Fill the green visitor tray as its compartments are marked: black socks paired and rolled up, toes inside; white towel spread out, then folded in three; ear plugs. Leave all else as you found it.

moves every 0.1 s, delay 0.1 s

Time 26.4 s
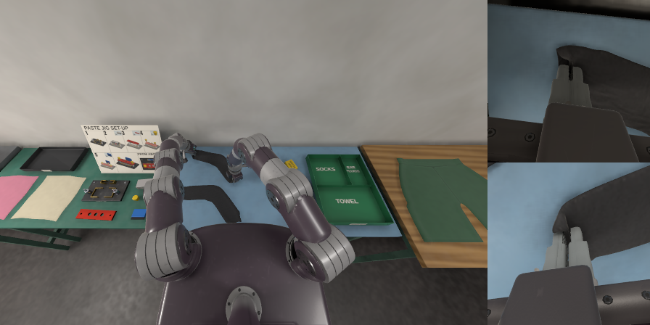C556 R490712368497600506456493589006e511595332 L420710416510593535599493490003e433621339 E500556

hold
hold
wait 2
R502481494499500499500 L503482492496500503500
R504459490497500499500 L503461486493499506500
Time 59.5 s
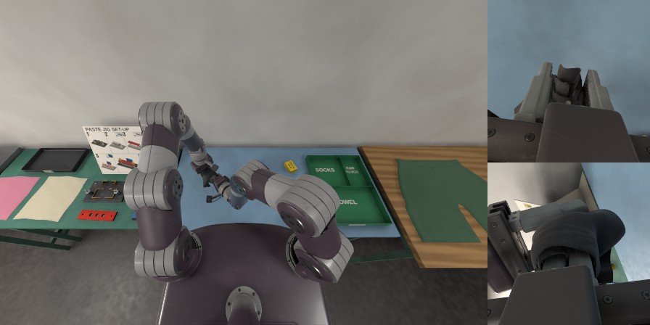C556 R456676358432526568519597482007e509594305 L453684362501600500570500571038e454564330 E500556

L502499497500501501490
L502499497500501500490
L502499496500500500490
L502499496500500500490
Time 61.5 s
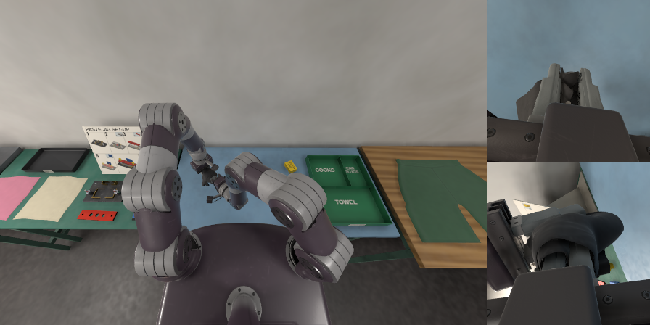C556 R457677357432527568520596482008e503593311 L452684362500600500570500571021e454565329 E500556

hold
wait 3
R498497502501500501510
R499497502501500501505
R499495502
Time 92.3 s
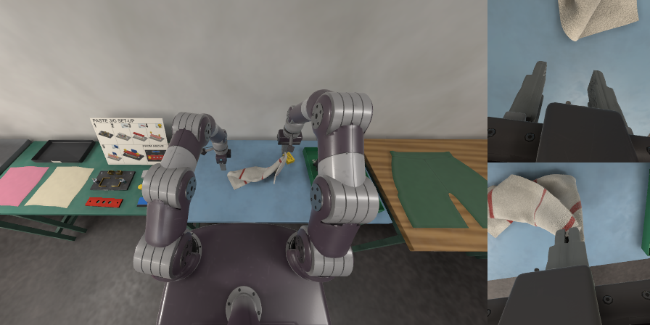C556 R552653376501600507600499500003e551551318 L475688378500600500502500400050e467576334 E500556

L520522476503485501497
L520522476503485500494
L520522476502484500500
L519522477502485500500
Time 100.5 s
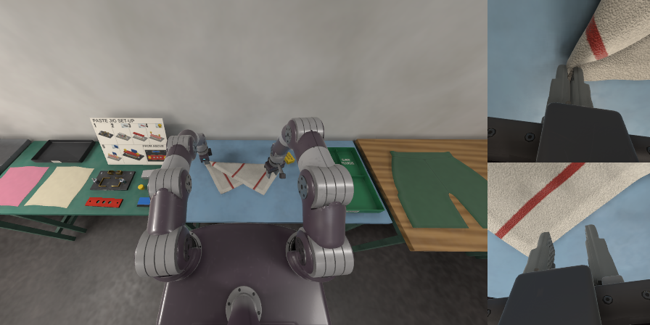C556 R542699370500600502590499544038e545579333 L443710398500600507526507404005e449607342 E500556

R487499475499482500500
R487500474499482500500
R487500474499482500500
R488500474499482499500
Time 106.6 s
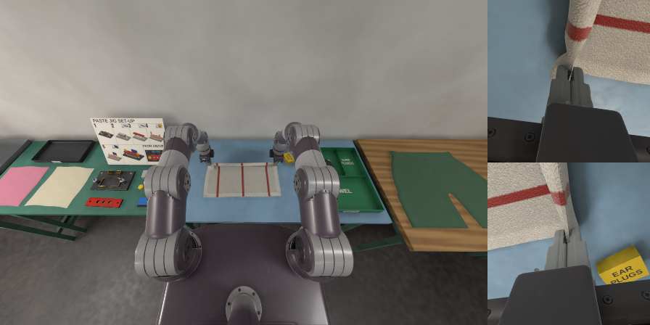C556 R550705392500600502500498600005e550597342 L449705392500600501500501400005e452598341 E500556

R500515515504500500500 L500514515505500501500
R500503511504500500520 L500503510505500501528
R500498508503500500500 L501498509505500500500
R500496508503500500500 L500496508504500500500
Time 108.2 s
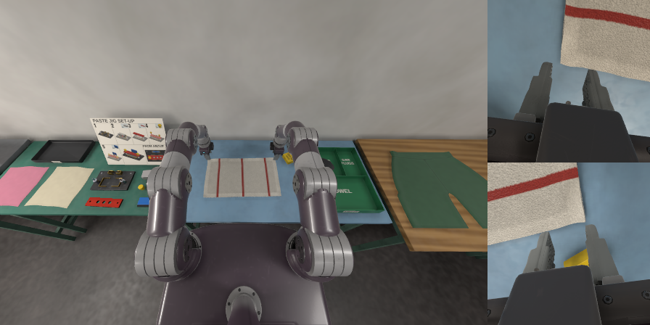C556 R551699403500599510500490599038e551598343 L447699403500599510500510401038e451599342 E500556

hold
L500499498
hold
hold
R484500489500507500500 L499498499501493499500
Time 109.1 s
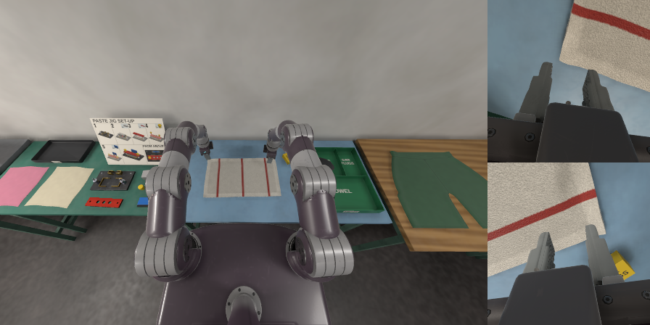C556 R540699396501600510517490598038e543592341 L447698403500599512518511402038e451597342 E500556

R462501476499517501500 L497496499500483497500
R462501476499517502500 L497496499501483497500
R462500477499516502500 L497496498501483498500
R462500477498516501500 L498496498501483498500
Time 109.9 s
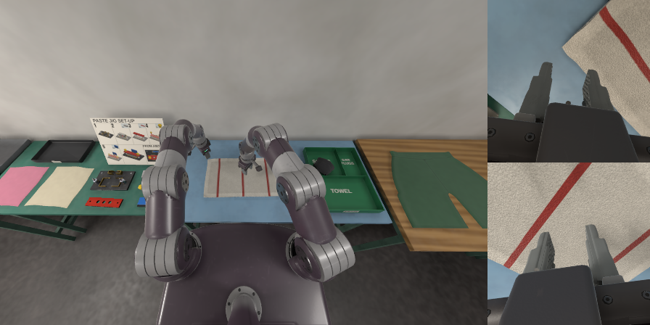C556 R506700376502600506563494577038e521587333 L444695402501599514565510425038e449593341 E500556

R463500477499516501500 L497496499500483498500
R462500477499516501500 L498496499500483498500
R462501477499517502500 L498496498501483498500
R463500477499517502500 L498496498501484498500
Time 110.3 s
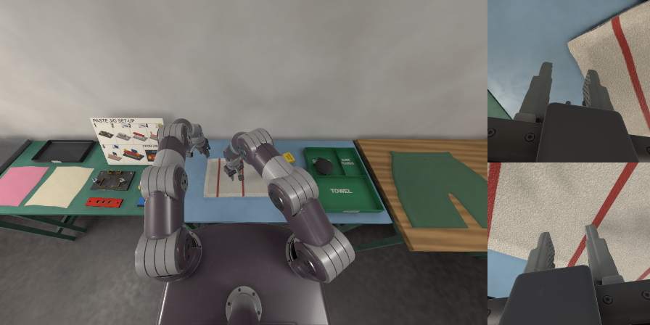C556 R488701366502600505581495558038e510587328 L442694402500599515583508445038e449592340 E500556

R463500477499516502500 L498496498501484498500
R462500477499516502500 L497496498501483498500
R462500478499517502500 L497496498501483498500
R462500478499517502500 L498496499501483498500
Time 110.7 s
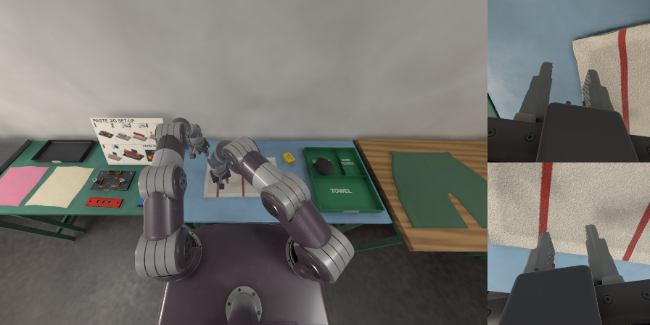C556 R471701357501600503593498536038e500589321 L441693402499599516595506468038e448590340 E500556

R463500478499516502500 L498496499501484498500
R462500477499516501500 L498496498501484497500
R465500479499515501500 L498496498500484498500
R479500487499509502500 L499497499500490499500
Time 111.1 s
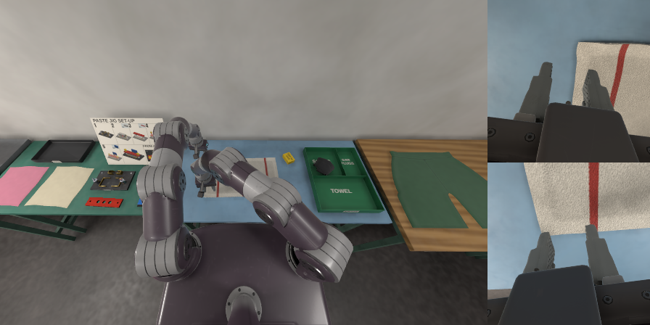C556 R454702347500600502599500511038e491594314 L440692401499598517600502494038e447589339 E500556

R494499495500503501500
R501499499
R502499500500500501500
hold
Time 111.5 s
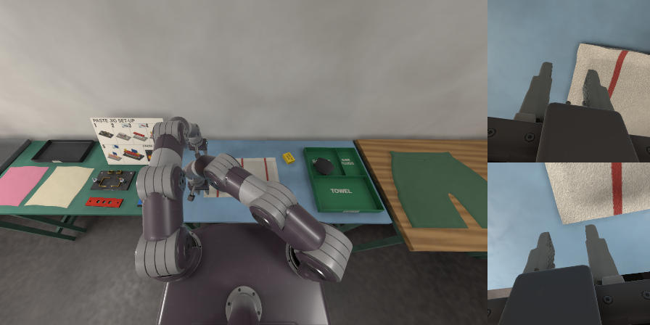C556 R448702343500600501600500503038e489596312 L439691402498598517600501503038e448588339 E500556

R501499499
hold
hold
R501499500
R502499500
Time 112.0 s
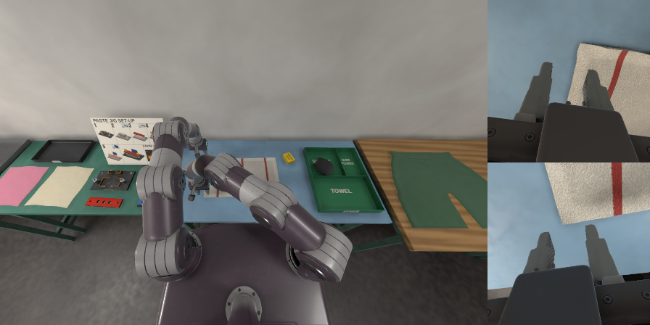C556 R448702344499600501600501502038e489596312 L439691402498598517600501503038e448588339 E500556

R502499500
hold
hold
hold
R502510504505498495500
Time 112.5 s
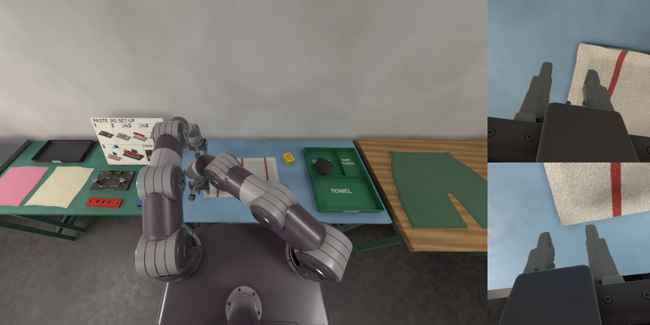C556 R449702344499600501600501502038e489596312 L439691401498598517600501503038e448588339 E500556

R502521508510496492500
R502523506507497494500 L501499499
R501520503503499498500
R501518501
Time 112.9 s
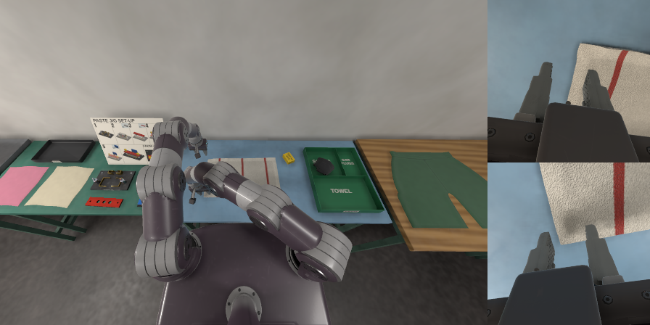C556 R449710347507599510600492506038e487604311 L440691402498598517600501503038e448588339 E500556

R502517500501500500490
R503510499
R505503499500500500490
R507503499
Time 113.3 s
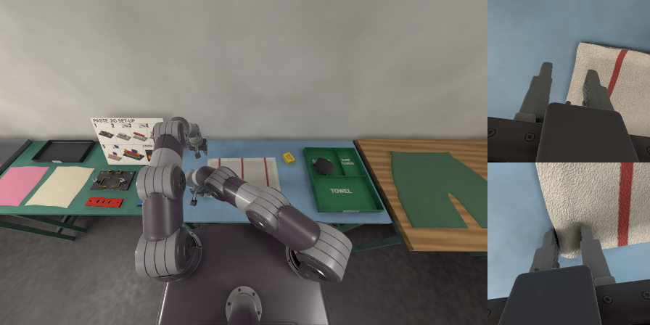C556 R449715347507599511600493506020e487611311 L439691402498598517600501503038e448588340 E500556

R506503499500500500490 L501500501
R507503499 L504505501499500499500
R506504499500500500495 L506510502499499498500
R506503499 L507512503499499497500
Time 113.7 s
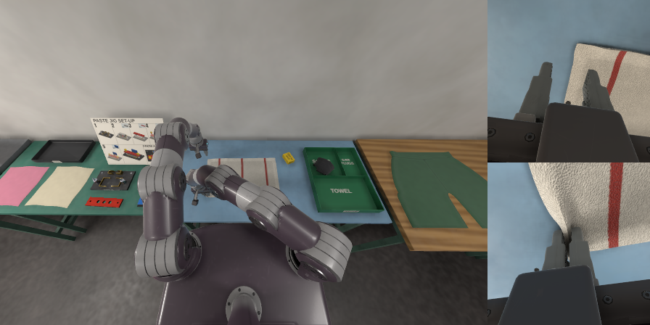C556 R451715348507599511600493506005e487609311 L440693402499599516600500503038e448590340 E500556

R506504499 L508512503499499497500
R506504498 L508513503499499497500
R505503498500500501500 L507512503499499497500
R504502498498500507500 L507513502498499497500
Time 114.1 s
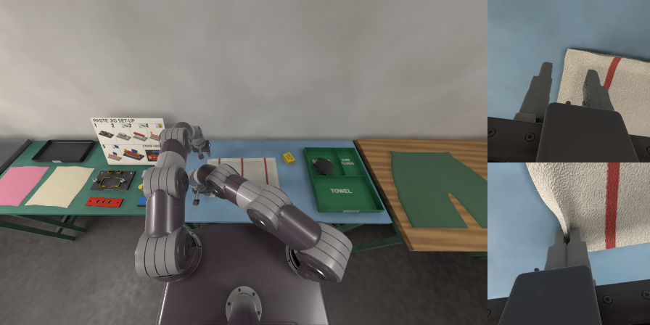C556 R451715348506599511600493506005e488609312 L443698404503599515600496505038e448597342 E500556

R503501498495500514500 L507513503499499498500
R503499498494499518500 L505514501
R503498498494499519500 L503515500
R502497498494500519500 L501516499
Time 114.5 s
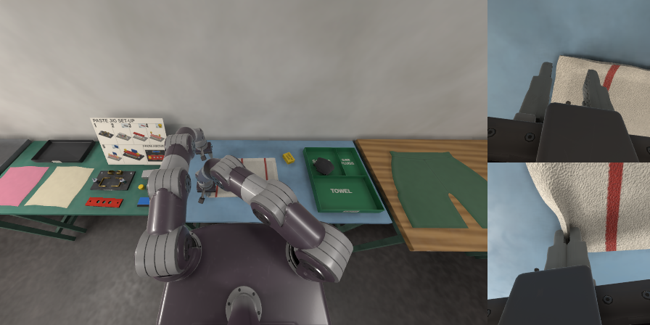C556 R452714347485599504599514507005e492603315 L445706405506599513600493506038e448605342 E500556

R502495499495500517500 L500516498
R502496500497500511500e511499508 L500516499
R501498500 L501515499500500500491
R500499500500500501500 L502509499
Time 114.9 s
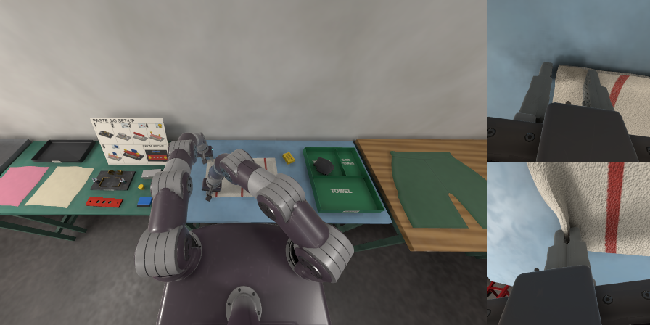C556 R452713347467594498594533506005e498601319 L445713405506599513600493506038e448613342 E500556

L504502499501500500481
L505502498
L505502498500500500491
L505502498
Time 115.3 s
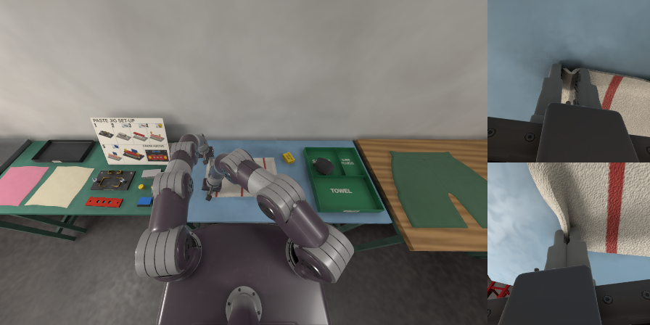C556 R452713347466594498594534506005e498601320 L446714405506599513600493506009e449615343 E500556

L504503498499500500495
L505502498
L505503498500500500500
hold
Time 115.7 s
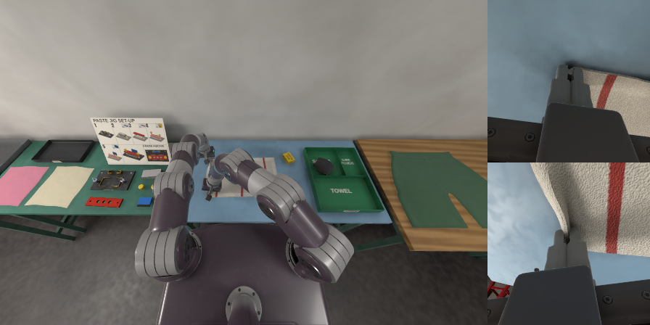C556 R452713347467594498594534506005e498601320 L448714406506599512600493506005e450616343 E500556

hold
hold
R503497499 L504500498
R514486499501500501500 L515486498500500502500
R525474500501500502500 L526471498500500503500
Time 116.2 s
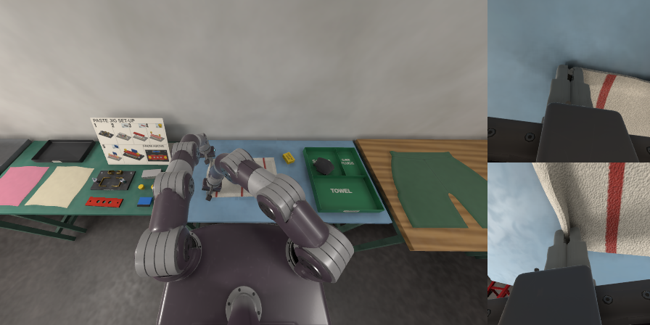C556 R453713347467594498594534505005e499600320 L449714406507599513600493506005e450615343 E500556

R532470499501500503500 L532464498500500504500
R535472498 L535466497499500504500
R539478498500500501500 L538473499500500501500
R542483499 L541481500501500499500
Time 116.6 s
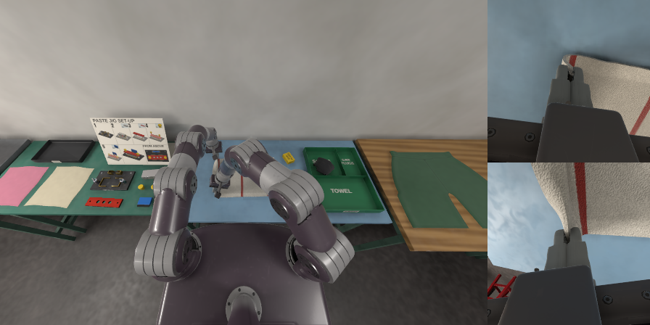C556 R463703347463593500593536506005e508587319 L459703405502599513600497506005e459601342 E500556

R545489499 L544488499502500498500
R546494499 L546493499
R545503499 L545503499502500498500
R544512499 L543512500503500497500
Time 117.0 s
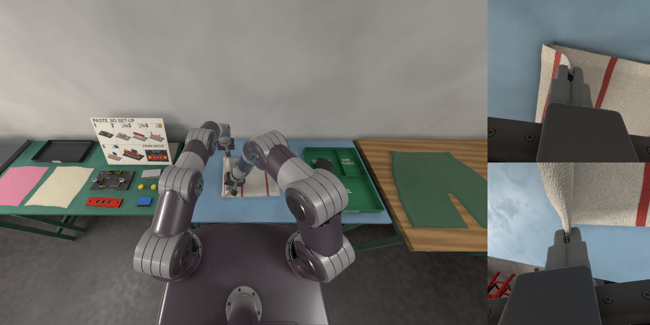C556 R484696348463593500593537506005e520580320 L480695405503599515600497506005e470598341 E500556

R542519499 L541520500504501497500
R541524500 L540525500504501497500
R541526500 L540527499504500497500
R537523499500500500511 L537525499504500497511
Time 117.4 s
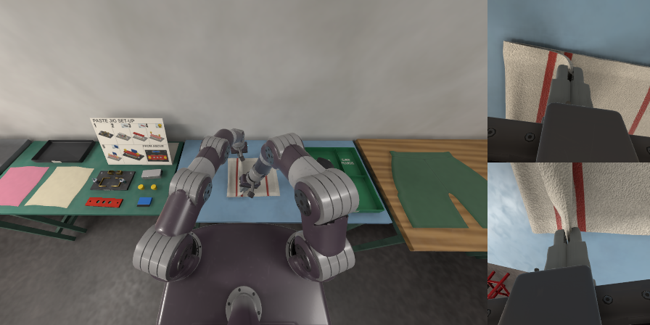C556 R502704348463593499593537506005e532586322 L499704406506598519600493505005e479608340 E500556

R525511499 L525515499
R512499499501500500516 L511503500502500499522
R505493499 L505497499501500499500
R504490499500501499506 L504493499500500499506
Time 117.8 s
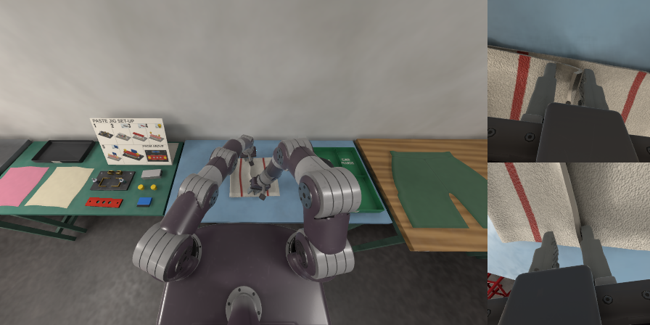C556 R513710348462593499592538506032e539591324 L510711406508597522599491505032e484618337 E500556

R506477499 L506475499
R507467499 L507460499
R505476498 L504470498
L501488498
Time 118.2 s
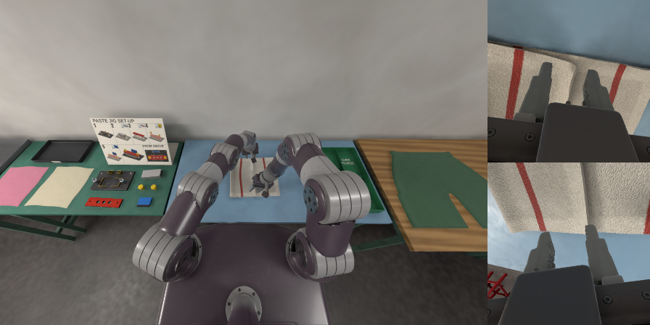C556 R517700348463593500593537505038e542582322 L513701406509597523599490505038e486609337 E500556

hold
L499500500
hold
hold
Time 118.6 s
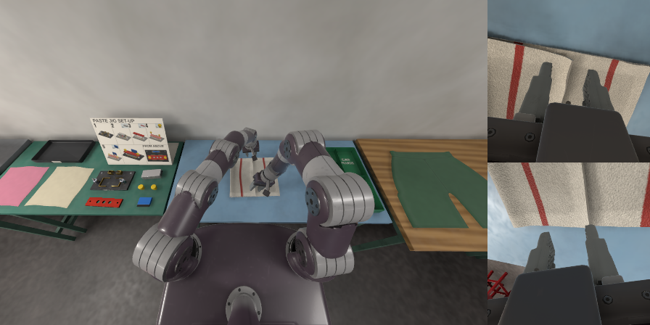C556 R517698348463593500593537505038e542580322 L513699406509597522599490505038e486607337 E500556

R499498498 L499498498
L498499498
R498499499 L498499499
hold
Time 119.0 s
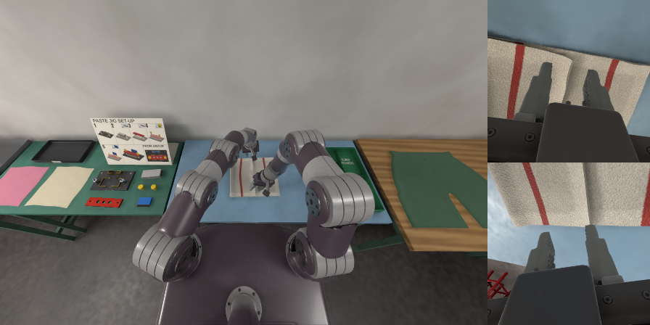C556 R517698348463593500593537505038e542580322 L513698406509597522599490505038e486607337 E500556

hold
hold
R518497504500501494500 L484496483497501502500
R535495509500501487500 L468493467493502503500
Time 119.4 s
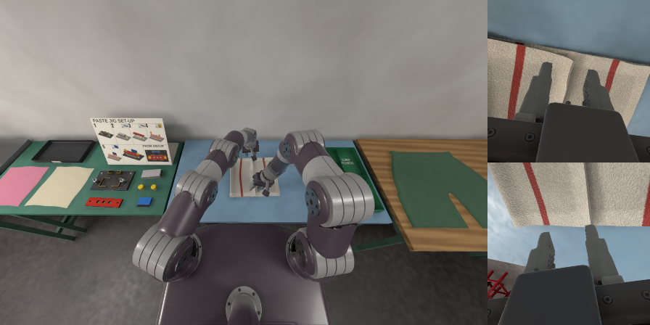C556 R518698348464593499593536505038e542580321 L512698405508597522599490505038e486607337 E500556

R540494509500502485500 L463492461491502504500
R540494510500502484500 L463493460490502504500
R537494513500502484500 L467493460490502504500
R534495516499502485500 L474494460491502504500
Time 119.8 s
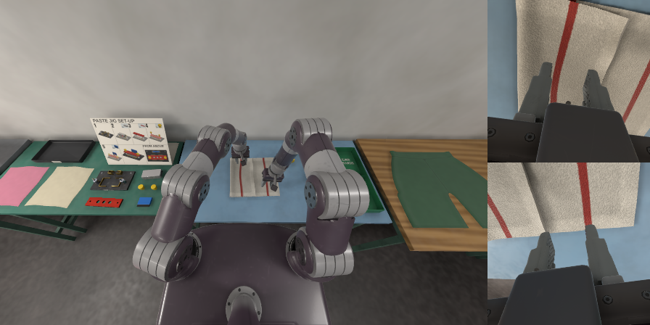C556 R535696353485599500599515503038e545574327 L497695389504600509600496502038e480591336 E500556

R530497520499502488500 L483496459493502503500
R525498524500501492500 L493497458495501502500
R520498528 L505499456
R515499532e505507504 L514501455e516485488
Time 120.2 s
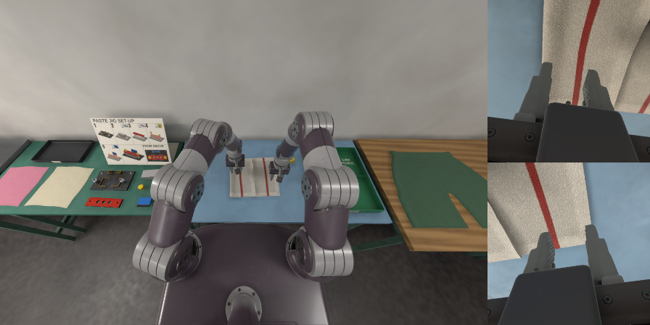C556 R547694363499600499600501500038e548573332 L492694371501600501600499500038e478581332 E500556

R512499535 L519502454
R509500534 L522503457
R507500533 L527503462
R506499530502500499500 L531503469
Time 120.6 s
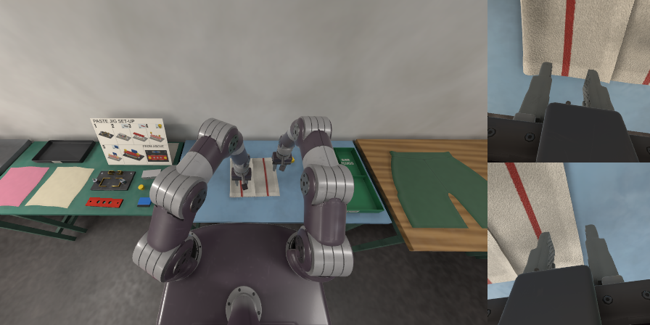C556 R552695379500600499600500500038e551581336 L501696352500600501600500500038e486576326 E500556

R505498528504500499500 L536504478
R504497526506500500500 L540504485
R504496524506499500500 L545504492
R503495523506499499500 L549505498500499500500
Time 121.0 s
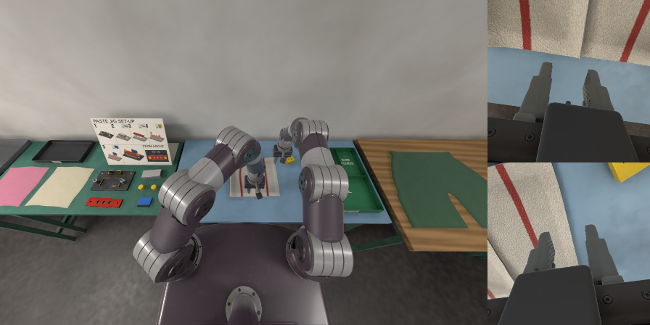C556 R554695390500600504600500500038e552586339 L515698344500600500600500500038e497577319 E500556

R502495521506500499500 L549505500
R501495520506500500500 L550505500
R501495519506499500500 L550504500
R501494518506499500500 L547504500500499499500
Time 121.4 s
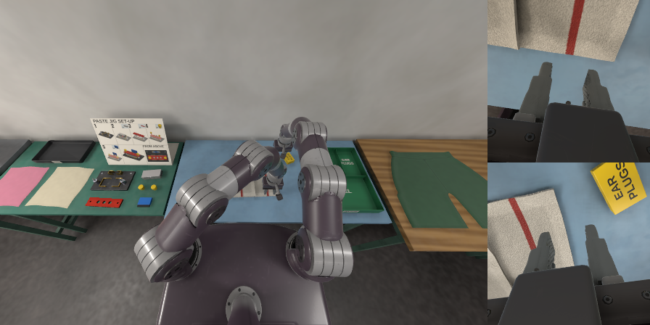C556 R556693400501599512600499501038e553589340 L537700344499600500600501501038e509586315 E500556

R500496511 L528502499
L509500499
R499498500501500499500
hold
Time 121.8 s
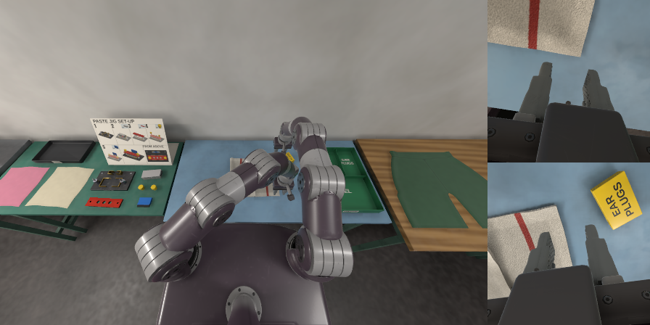C556 R556692405501599517600499502038e553591341 L549701344499600500600501502038e514593313 E500556

L499499500500500499500
hold
L500499499
hold
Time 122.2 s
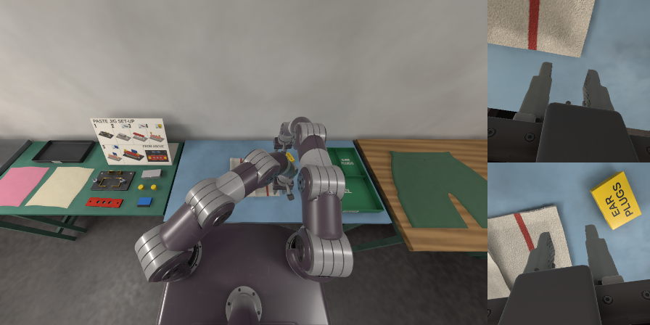C556 R556692405501598517600498502038e553591341 L549701344500600500600500502038e514593313 E500556

hold
L498511509503502504500
L497523517506504507500
L497525513
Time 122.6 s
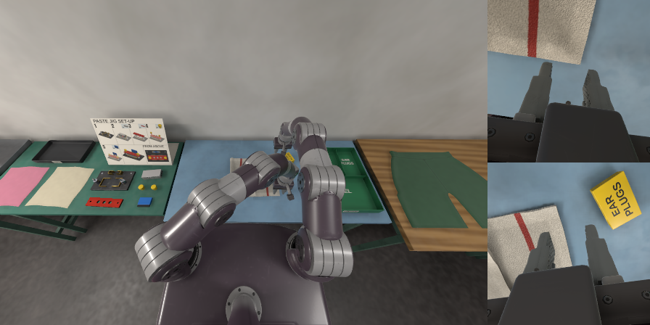C556 R556692405501598517600498502038e553591341 L549705347496600503600504500038e515596314 E500556

L498521506502501502500
L499517502
L499514499501500500491
L498508499
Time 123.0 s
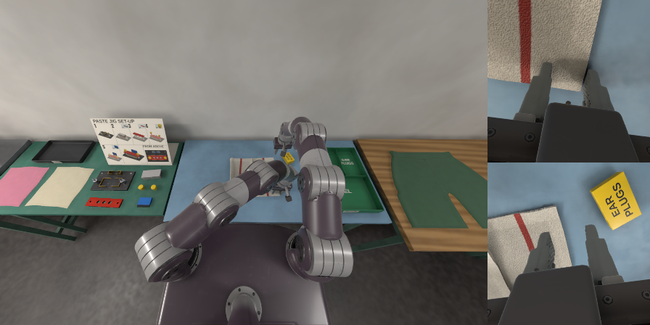C556 R556692405501598517600498502038e553591341 L549714350492600505600508499036e515607314 E500556

L496503499500500499490
L494503499
R499501500 L493503499500500500491
R496505500500501501500 L493503499
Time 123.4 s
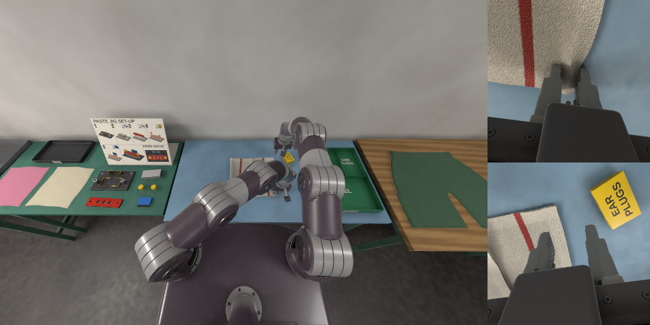C556 R556692405501598517600498502038e553591341 L548715350494600506600506499010e515608315 E500556

R493510501500501502500 L494502498500500501495
R492512501499501503500 L493502498500500501495
R492512502500501503500 L494503498
R492513501500501503500 L495503498
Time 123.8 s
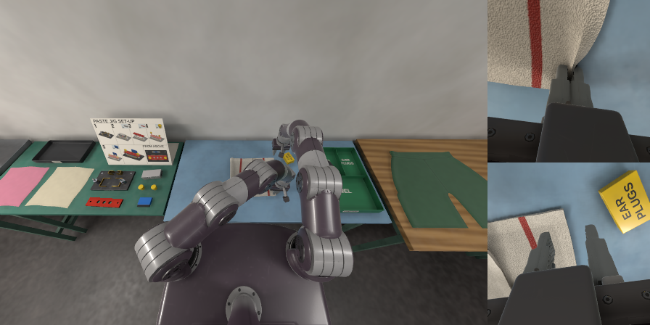C556 R554697406498599516600502500038e552595342 L547715350493600506600507499005e515607315 E500556

R492513501 L496502498499500499500
R492512502500501502500 L497501498498500493490
R492512501500501503500 L497500498497500486500
R495514500 L497498498497500482500
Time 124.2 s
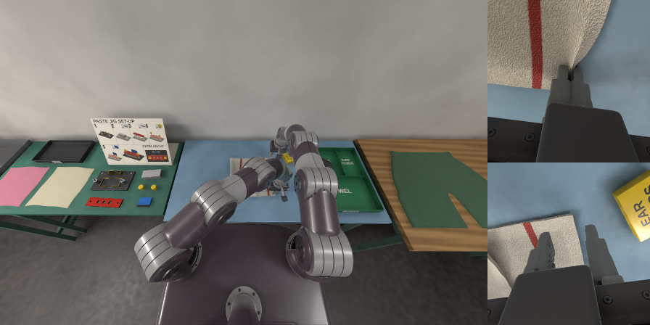C556 R550703407495599516600505499038e552602343 L546715350501600504600499498004e513605316 E500556

R498516500 L498497498497500481500
R499516499500500500500 L498496499497500481500
R499516499 L498495500498500483500
R500516499 L498496500499500489500
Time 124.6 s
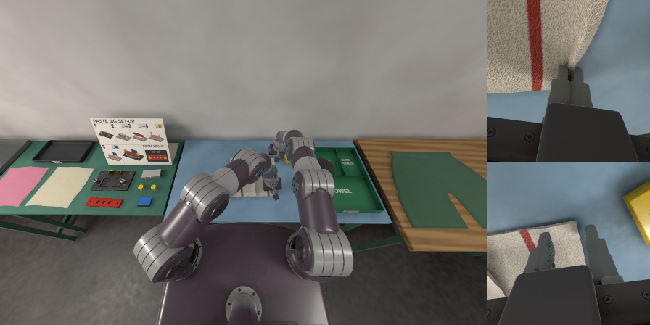C556 R550710407494599515600507499038e552609343 L546713350528596500596472499004e506600320 E500556

R500515499500500500491
R498509499 L500499499
R496502499501500500481
R495502499
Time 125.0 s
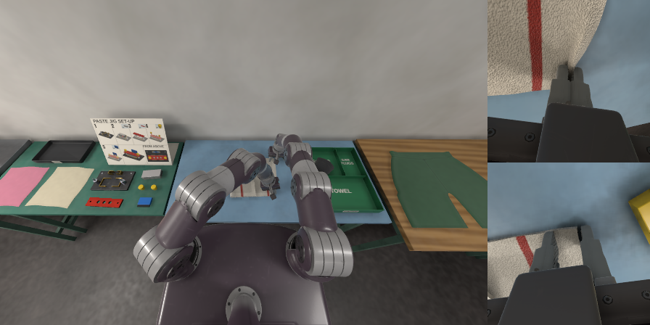C556 R549715408493599515600507499020e552616343 L546713350534594500594466499004e502600320 E500556

R495503498500500500490
R495502498
R496502497500500500495
R495502497500500500495
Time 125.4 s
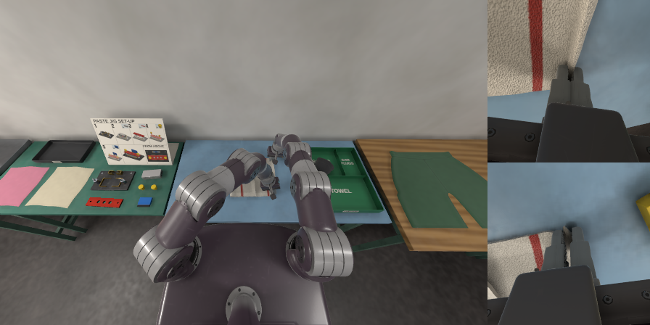C556 R548715408493598516600507499005e551616343 L546713350534594500594466499004e502601320 E500556

R495503498
hold
hold
R498503498500500499490
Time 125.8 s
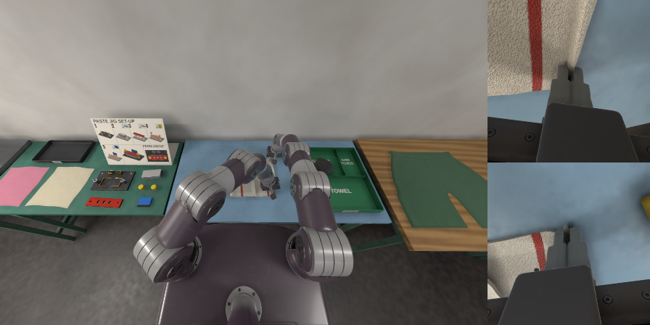C556 R547715408493598516600507499005e550616343 L546713350534594500594466499004e502601321 E500556

hold
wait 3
L499499500
L499500501
hold
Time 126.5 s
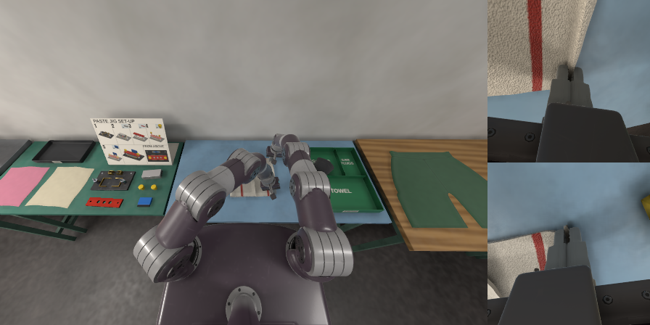C556 R547715408494598516600506499005e550616343 L546713350534594500594466499004e502601321 E500556

hold
hold
R486485497500499499500 L487484499500499498500
R472468497500498497500 L474469499500498497500
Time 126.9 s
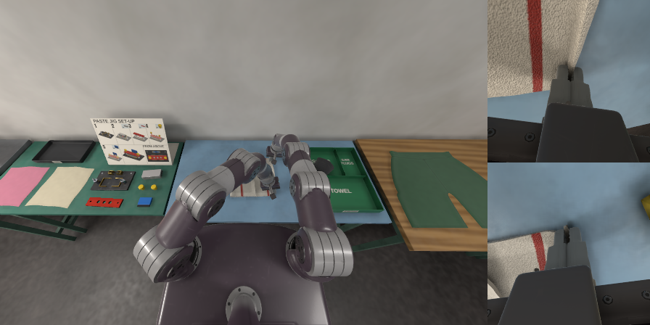C556 R546714407494599516600506499005e550616343 L545712350534594500594466499004e502601321 E500556

R465461497500498496500 L466466498
R461464496500498497500 L462470497499499498500
R457473497 L458477497
R454483498501499501500 L455485498
